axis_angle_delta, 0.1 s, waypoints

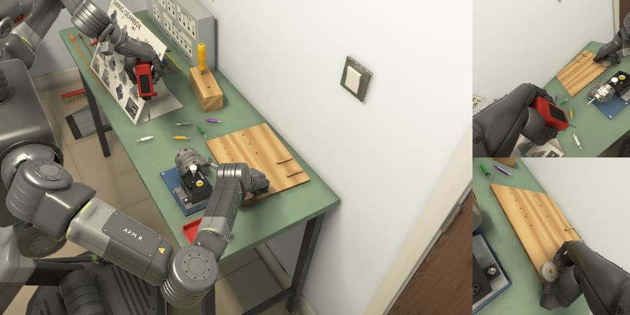R 524 -200 13, 0 0 -100, 91 42 0, 30, tips 16 16 107, 16 78 107, 6 43 74, -10 40 66, -22 39 60. L 365 113 286, 0 0 -100, -98 17 0, 35, tips 5 -20 123, 22 -69 125, 5 -71 126, -13 -71 122, -27 -67 109. Base. Camera 77 -841 992, 37 59 -72, 86 -51 3

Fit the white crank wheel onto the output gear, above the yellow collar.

right position: -0.1 0.0 -0.5; rotation: -0.58 -0.78 0.26 0.1; gripper: 2.9; thumb: -0.1 0.0 0.0; index: 0.0 -0.1 0.0; middle: 0.0 0.0 -0.1; ring: 0.0 0.0 0.0; little: 0.1 0.0 0.0
left position: -0.1 -0.1 0.1; rotation: 0.83 0.11 -0.55 0.4; gripper: 2.1; thumb: 0.8 -3.8 -1.3; index: -0.2 2.1 -0.7; middle: 0.0 1.1 -0.3; ring: 0.1 0.5 -0.1; little: 0.0 0.0 0.0
base: 0.0 -0.1 0.0
